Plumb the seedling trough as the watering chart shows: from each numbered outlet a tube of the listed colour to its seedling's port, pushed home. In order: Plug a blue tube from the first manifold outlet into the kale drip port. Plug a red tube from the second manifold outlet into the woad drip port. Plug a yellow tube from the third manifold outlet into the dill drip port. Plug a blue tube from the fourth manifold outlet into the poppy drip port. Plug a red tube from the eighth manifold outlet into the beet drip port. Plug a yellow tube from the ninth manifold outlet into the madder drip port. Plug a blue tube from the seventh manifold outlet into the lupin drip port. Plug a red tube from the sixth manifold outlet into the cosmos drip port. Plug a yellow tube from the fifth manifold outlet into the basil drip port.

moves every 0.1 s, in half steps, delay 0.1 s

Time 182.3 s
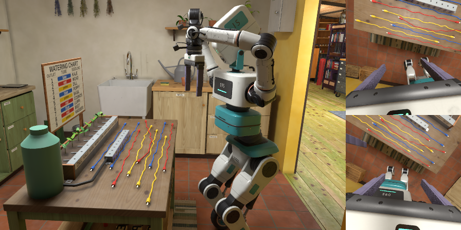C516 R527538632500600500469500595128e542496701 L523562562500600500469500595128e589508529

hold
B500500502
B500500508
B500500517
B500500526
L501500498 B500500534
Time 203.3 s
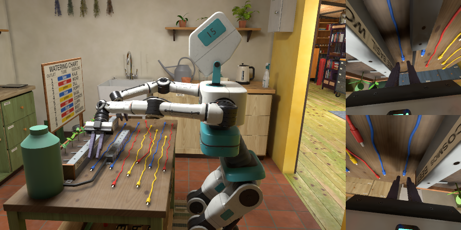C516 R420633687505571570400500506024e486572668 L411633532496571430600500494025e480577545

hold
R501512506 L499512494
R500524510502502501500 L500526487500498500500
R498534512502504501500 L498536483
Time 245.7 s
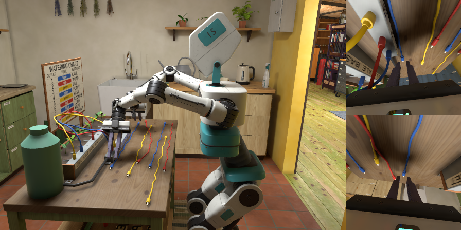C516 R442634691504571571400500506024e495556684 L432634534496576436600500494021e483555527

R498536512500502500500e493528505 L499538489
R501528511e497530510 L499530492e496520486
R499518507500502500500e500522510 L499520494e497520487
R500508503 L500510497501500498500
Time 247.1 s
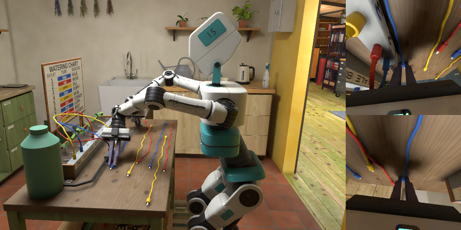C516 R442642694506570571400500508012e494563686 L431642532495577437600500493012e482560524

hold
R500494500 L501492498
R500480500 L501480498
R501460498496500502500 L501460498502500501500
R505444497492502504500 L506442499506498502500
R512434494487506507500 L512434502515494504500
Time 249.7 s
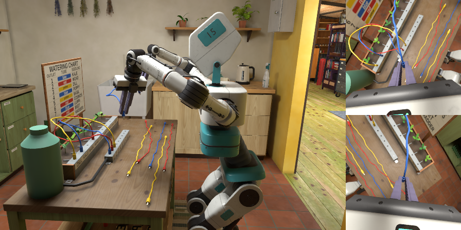C516 R446581671466593484431487571012e529549715 L444581540471590532584508554012e517546473

R453502462472522509500 L477502515530480504500e515526479
R453502459472522509500 L476502519529480506500
R451504455474520510500e490502497 L479506526526482506500
R449504443480518509500 L480508540522484505500
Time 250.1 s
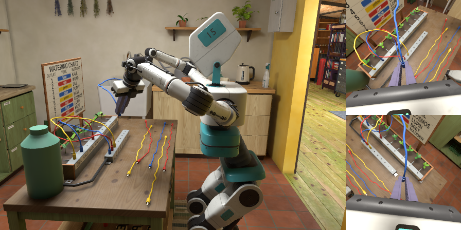C516 R436582662457586472445499584012e526551714 L439582544462580545574497567012e520551468

R444504429485518509500 L480510553517484504500
R442506419489516507500 L480512566512486504500
R441504414489514507500 L482512573509488505500
R440504412492514506500e452478445 L483514574509488505500
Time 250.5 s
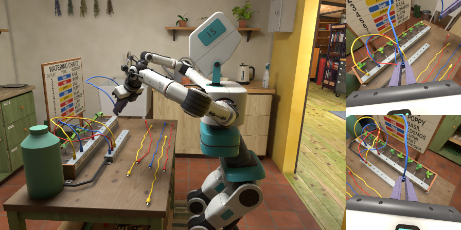C516 R424583647449580469457507590012e519549709 L434584555454573550566490575012e517552470

R440506412492514506500e452478438 L483514574509486505500e472476534
R440504412492514506500e452484435 L482514573511486506500e471472538
R443508415492514506500e453490434 L482514573511488506500e470474540
R450514428494512508500e461494443 L486524561507490503500
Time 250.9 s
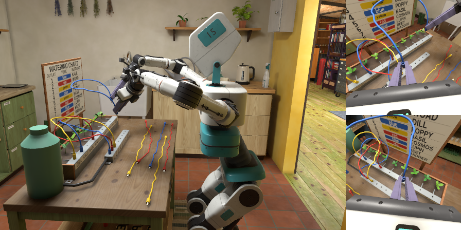C516 R411584628443576469466512593012e507545695 L430587572446568550558487580012e511546477

R460526444497510507500 L489534548503492505500
R474538469499506507500 L492548529499496507500
R487552487505502507500 L496560512497498507500
R495560496508500506500 L497566503495500506500
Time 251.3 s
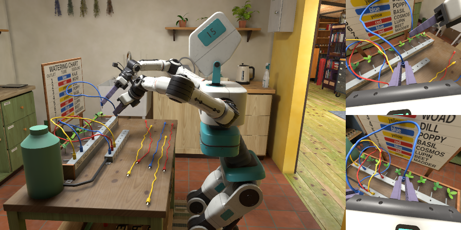C516 R402590615437572472472513595012e500545685 L428594582441564548554487583012e505544485

R498560499508500506500e494510498 L497568500495500506500
R497562500508500506500e495508496 L497570500495500506500
R497560500506500505500e493512497 L497568500492500506500
R500558500506500505500e491512495 L498566499492500506500
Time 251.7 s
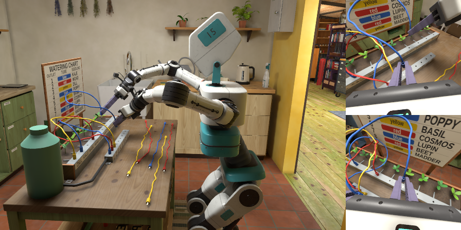C516 R401603615433571476472506596012e499547684 L427609583438563546554493584012e500549486

R499554502506500505500 L497562500495500506500
R500542500506498502500 L498546499496500505500
R500526500503500503500 L500528500
R500510500502500501500 L500512500
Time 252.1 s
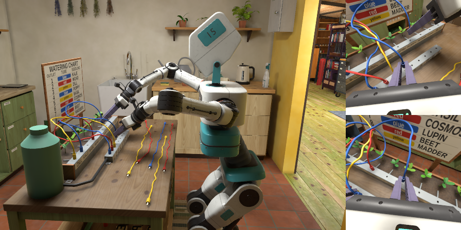C516 R401614615431570479471501596012e497550683 L427623583435562543554499584012e496557487

R500504500 L500504500499500502500e499496504
hold
hold
hold
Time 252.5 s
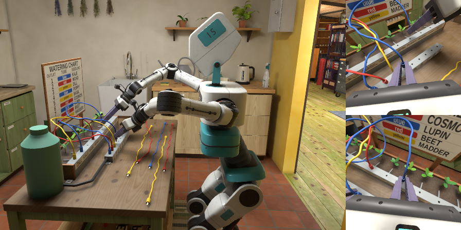C516 R401616615431569479471500596012e496551683 L427624583434562543554500584012e496557488

hold
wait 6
R500502500 L500502500
R500508500502500501500 L500510500500502500500
R502516501 L500518497498502499500
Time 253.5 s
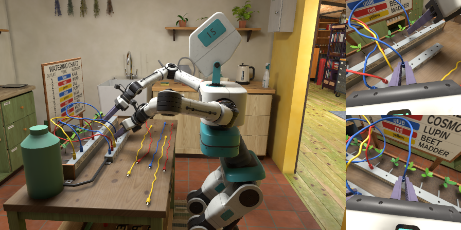C516 R401616615431569479471500596012e496551683 L427625583434562543554500584012e496557488

R502518501 L500520497
R500514500 L500516500
R500512500 L500514500
R500512500 L500512500
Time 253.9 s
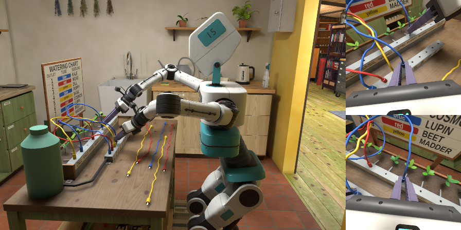C516 R401620615431569479471500596012e496552683 L427628583435563543555500583012e495559488

R499510502
hold
hold
R502520501e498500496 L501522498
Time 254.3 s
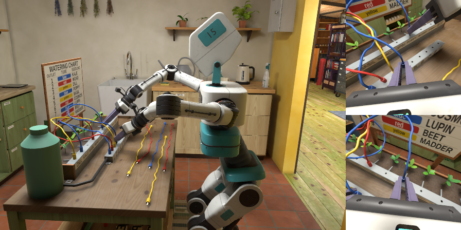C516 R401620615430569479471500596012e496553683 L427629583435562543555500583012e495561488

R503534503 L503536497
R505540504 L504538495
R505542504 L505544494
R500546503 L500542500
